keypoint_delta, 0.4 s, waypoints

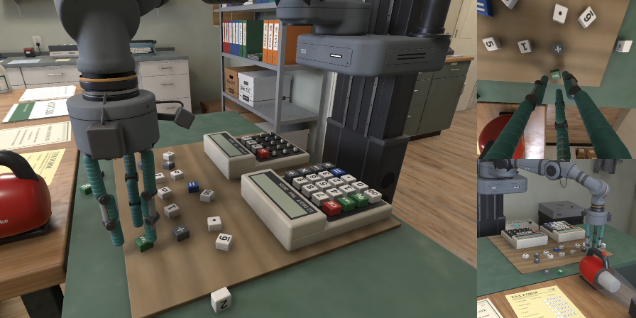R -154 280 348, -1 100 -2, 94 0 -33, 37. Camera 328, 0 43 90, 100 0 0

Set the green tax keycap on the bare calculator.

R497514498500501501499501500
